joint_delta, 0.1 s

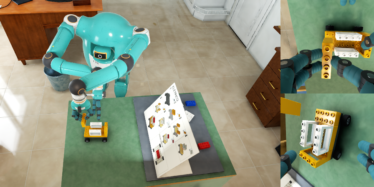R joints 92 21 -69 93 -137 83 61, 540 108 965, 62 16 -77, -66 -43 -62, 100, tips 0 -59 145, 12 58 147, -12 58 147. L joints 109 25 -75 37 -84 96 140, 621 69 1034, 0 -1 -100, -25 97 -1, 9, tips 0 13 145, 12 -14 146, -12 -13 146. Torso joints 469. Base. Camera 1182 430 1964, -65 -9 -75, -22 97 8

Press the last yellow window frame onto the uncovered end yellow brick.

R500500500500500500500501t500500500i500500500m500500500 L486488494487494485502491t500475487i500521490m500522489 B500500500
